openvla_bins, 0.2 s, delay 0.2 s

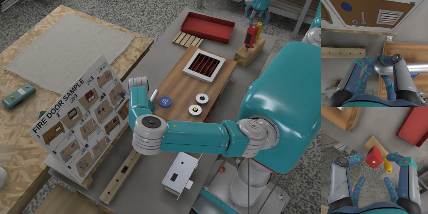R 456 -419 1502, 1 60 80, 65 -61 45, 73, tips 0 -44 123, 43 0 123, 0 43 123, -44 0 123. L -69 35 1342, 6 52 85, -34 -79 51, 11, tips 0 18 122, 7 0 121, 0 -7 122, -19 0 122. Base. Camera 1229, -1 -60 -80

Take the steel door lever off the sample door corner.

128 128 128 128 128 128 149 128 128 128 128 128 128 128 128 128 128 128 128 128 131 131 128 128 128 0 128 128 128 128 128 129 128 128 128 128 129 128 128 128 128
